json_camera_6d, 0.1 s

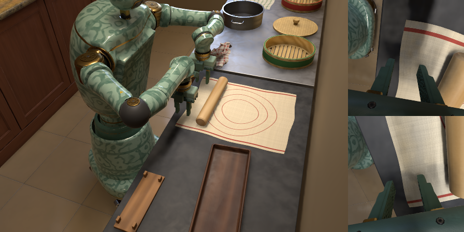R 37 -20 1280, 4 75 66, 91 24 -33, 37. L 128 -163 1431, 5 75 66, 92 23 -33, 37. Base. Camera 865, -5 -75 -66
{"right": {"position": [0.037, -0.020, 1.280], "rotation": [0.406, -0.616, 0.674, 0.913, 0.243, -0.328], "gripper": 0.037}, "left": {"position": [0.128, -0.163, 1.431], "rotation": [0.397, -0.621, 0.676, 0.916, 0.226, -0.330], "gripper": 0.037}, "base": [0.000, 0.000, 0.000]}

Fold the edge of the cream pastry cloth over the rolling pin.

{"right": {"position": [0.043, -0.006, 1.289], "rotation": [0.406, -0.615, 0.676, 0.913, 0.242, -0.328], "gripper": 0.035}, "left": {"position": [0.131, -0.150, 1.441], "rotation": [0.398, -0.621, 0.676, 0.916, 0.227, -0.331], "gripper": 0.035}, "base": [0.000, 0.000, 0.000]}
